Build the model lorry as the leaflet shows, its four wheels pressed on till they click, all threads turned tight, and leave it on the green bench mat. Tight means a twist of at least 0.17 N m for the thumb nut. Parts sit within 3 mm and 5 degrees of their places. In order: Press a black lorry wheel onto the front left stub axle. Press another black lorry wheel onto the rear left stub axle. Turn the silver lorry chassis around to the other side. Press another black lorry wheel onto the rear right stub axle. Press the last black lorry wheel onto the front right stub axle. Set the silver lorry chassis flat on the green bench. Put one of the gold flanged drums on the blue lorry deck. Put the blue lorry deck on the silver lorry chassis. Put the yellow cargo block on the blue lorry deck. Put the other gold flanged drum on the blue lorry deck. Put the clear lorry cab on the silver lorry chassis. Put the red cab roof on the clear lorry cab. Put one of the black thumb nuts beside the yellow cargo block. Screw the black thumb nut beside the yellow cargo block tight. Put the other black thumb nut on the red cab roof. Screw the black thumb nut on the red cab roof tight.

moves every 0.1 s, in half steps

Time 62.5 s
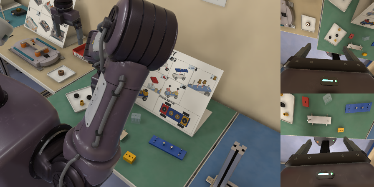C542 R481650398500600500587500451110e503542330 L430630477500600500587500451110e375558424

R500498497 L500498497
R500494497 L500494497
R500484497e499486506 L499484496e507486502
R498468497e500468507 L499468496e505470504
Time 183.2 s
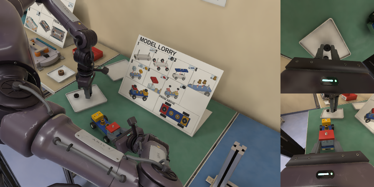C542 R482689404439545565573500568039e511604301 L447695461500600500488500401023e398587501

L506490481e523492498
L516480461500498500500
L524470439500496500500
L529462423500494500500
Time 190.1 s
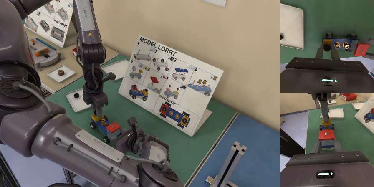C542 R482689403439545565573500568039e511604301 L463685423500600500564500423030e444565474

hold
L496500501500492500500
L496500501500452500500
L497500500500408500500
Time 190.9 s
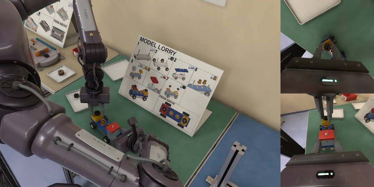C542 R482689403439545565573500568039e511604301 L463685423500600500599500516033e442572479

L498500501502386499500
L498500501500386500500
L497500500500386500500e490524513
L497500500502386499500
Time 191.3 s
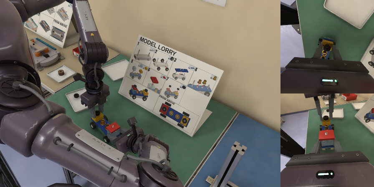C542 R482689403439545565573500568039e511604301 L463685423500600500551500586033e440579483

L497498500502386499500
L497498500499386498500
L496500501500386500500e492522509
L496500501500386500500
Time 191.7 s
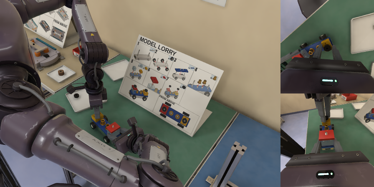C542 R482689403439545565573500568039e511604301 L463685423500600500466500594033e437584485

L497498500500386500500
L497498500500386500500
L500500500502386499500e505498496
L498500501502386499500e506490495
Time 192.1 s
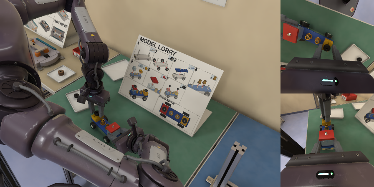C542 R482689403439545565573500568039e511604301 L463685423500600500406500534033e436588485

L497498500500386500500
L496500498498386501500e498502501
L498500501500386500500e503496498
L498498501502386499500
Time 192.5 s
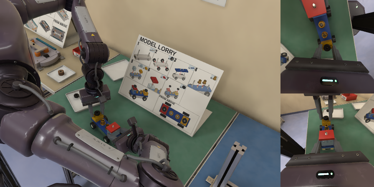C542 R482689403439545565573500568039e511604301 L463685423500600500414500449033e436588485

L497498500500386500500e502496499
L497500500500390500484
L497500500500412500500e498504501
L496500501500440500500
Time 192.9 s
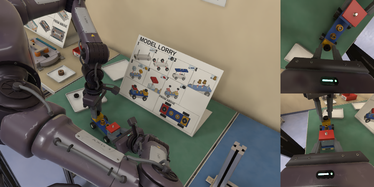C542 R482689403439545565573500568039e511604301 L463685423500600500476500403031e436589485

L498498501500470500500
L498498501500498500500
L498498501500548500500
L497498500500596500492
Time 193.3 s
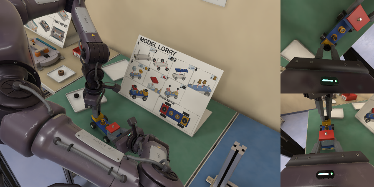C542 R482689403439545565573500568039e511604301 L463685424500600500473500404024e436589486

L497498500500614500500e509474496
L497498500500616500500
L497498500500616500500e511472492
L497498500500616500500
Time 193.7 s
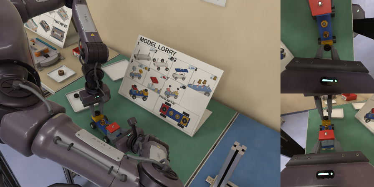C542 R482689403439545565573500568039e511604301 L463685424500600500409500460024e438583484

L497498500500618500500
L497498500500618500500e508474491
L497498500500616500500
L497498500500616500500e510470487
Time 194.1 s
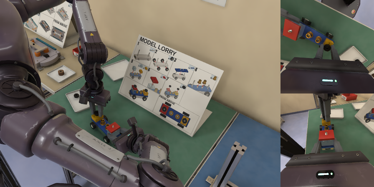C542 R482689403439545565573500568039e511604301 L463685424500600500411500546024e440578482

L497498500500618500500
L497498500500616500500
L497498500500616500500e511470482
L496498501500616500500
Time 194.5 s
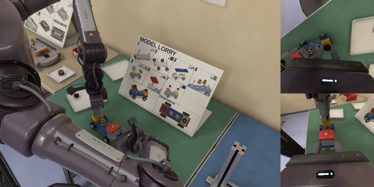C542 R482689403439545565573500568039e511604301 L463685423500600500481500598024e442571479

L496498501500616500500e504490492
L496498501500616500500
L497498502500618500500e498504501
L497498502502618499500
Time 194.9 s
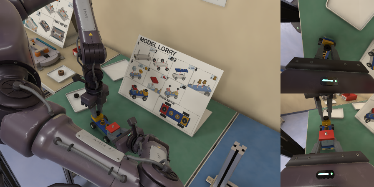C542 R482689403439545565573500568039e511604301 L463685423500600500565500576024e443569478

L498498501500616500500e498506504
L498498501500616500500
L497498500500616500500e502500499
R497500500 L497498500502616499500e502498499
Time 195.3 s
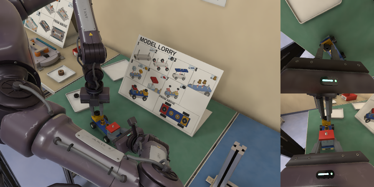C542 R482689403439545565573500568039e511604301 L463686423500600500600500496024e443569477

L497498500500618500500
L498498501500612500510
L497498500500588500509
L497496500500562500500
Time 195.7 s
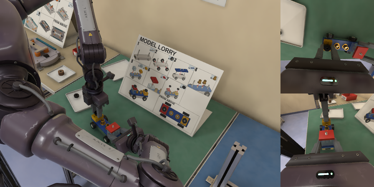C542 R482689403439545565573500568039e511604301 L463686423500600500567500425024e445565475

L497498500500532500500
hold
L498498501
hold
hold
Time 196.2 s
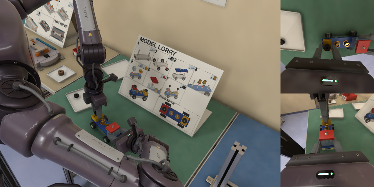C542 R482689403439545565573500568039e511604301 L463685423500600500555500417033e445564474

hold
L497498500500450500500
L497498500500400500500
L496500501502386499500
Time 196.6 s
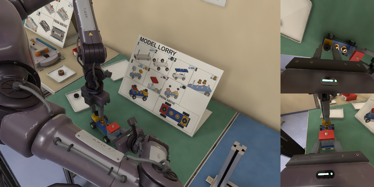C542 R482689403439545565573500568039e511604301 L463685423500600500588500452033e444567476

L497500502502384499500e490528520
L497500500499382498500
L497500500499384498500
L498500501500384500500
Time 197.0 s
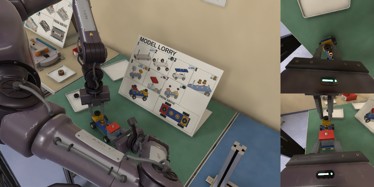C542 R482689403439545565573500568039e511604301 L463685423500600500592500539033e441574481

L498498501500384500500e495524506
L497498500500384500500
L497500500500384500500
L497500500500384500500
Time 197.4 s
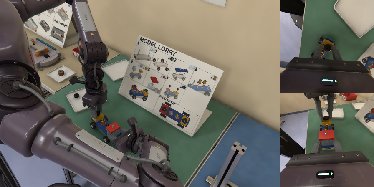C542 R482689403439545565573500568039e511604301 L463685423500600500527500596033e439580483

L497498500502384499500
L497498500502384499500e495522506
L497500500500384500500
L498500501500384500500
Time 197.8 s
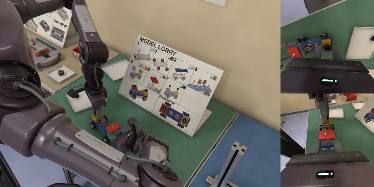C542 R482689403439545565573500568039e511604301 L463685423500600500442500581033e437585485

L497500500500382500500e492522506
L497500500500384500500e498506501
L498498501500384500500e502494499
L497498500500384500500
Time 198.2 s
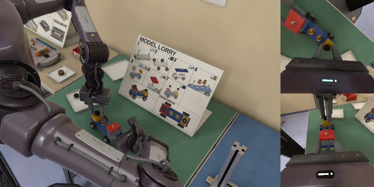C542 R482689403439545565573500568039e511604301 L463685424500600500400500505033e436588486

L497498500500384500500e502496499
L498500501500384500500e504496495
L497500500500384500500
L497500500500382500500e502500499
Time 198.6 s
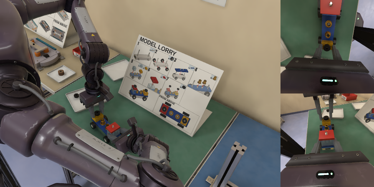C542 R482689403439545565573500568039e511604301 L463685423500600500434500425033e435589486

L498500501500388500485e503494498
L497498500500412500500
L497498500500440500500
L498500501500468500500
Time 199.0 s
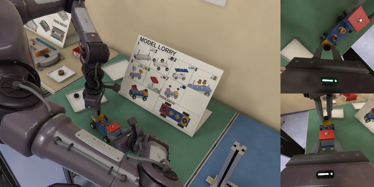C542 R482689403439545565573500568039e511604301 L463685423500600500487500401031e435590486

L497500500500498500500
L497498500500548500500e506486495
L497498500500594500500
L497498500500614500492e509474496
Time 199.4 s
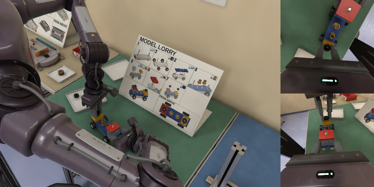C542 R482689403439545565573500568039e511604301 L463685424500600500444500417024e436587485

L497498500500616500500
L497498500500616500500
L497498500500618500500e512474489
L497498500500618500500
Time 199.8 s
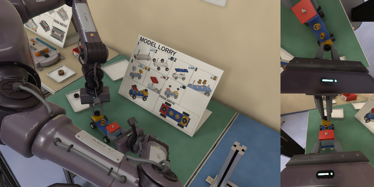C542 R482689403439545565573500568039e511604301 L463685423500600500400500493024e438582484

L497498500500616500500e510472490
L497498500500616500500
L498498501500616500500
L497498500500616500500e511470484
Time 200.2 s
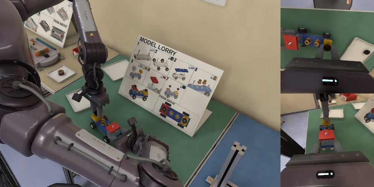C542 R482689403439545565573500568039e511604301 L463685423500600500432500573024e440576482

L497498500500618500500
L497498500500618500500
L497498500500616500500
L498498501500616500500e506488491
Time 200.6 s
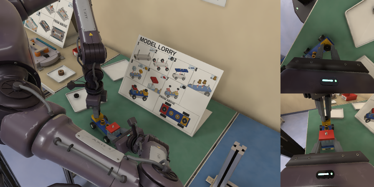C542 R482689403439545565573500568039e511604301 L463685423500600500515500599024e443570478

L498498501500616500500
L498498501500616500500e500502500
L497498500502616499500
L497498500500616500500e498504504
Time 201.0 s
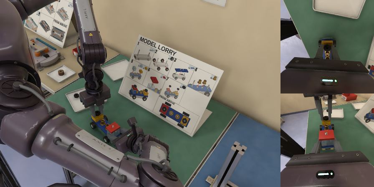C542 R482689403439545565573500568039e511604301 L463686423500600500587500550024e443569477

L497498500500618500500
L497498500499618498500e498498501
L497498500500618500500e502498499
L498498501500616500500
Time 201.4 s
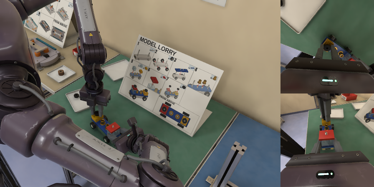C542 R482689403439545565573500568039e511604301 L463686423500600500593500463024e443569477

L498498501500612500510
L497496500500590500500
L497496500500560500500
L497498500499530498500
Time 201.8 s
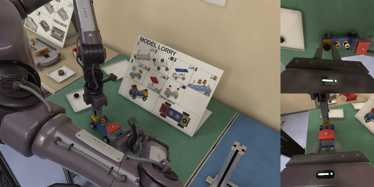C542 R482689403439545565573500568039e511604301 L463685423500600500556500417034e445564474

L498498501499510498500
hold
hold
hold
hold
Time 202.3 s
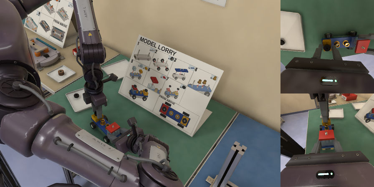C542 R482689403439545565573500568039e511604301 L463685423500600500555500416034e445564474

L496498501500454500500
L496498501500408500500
L497500500500394500500
L497500500500392500500
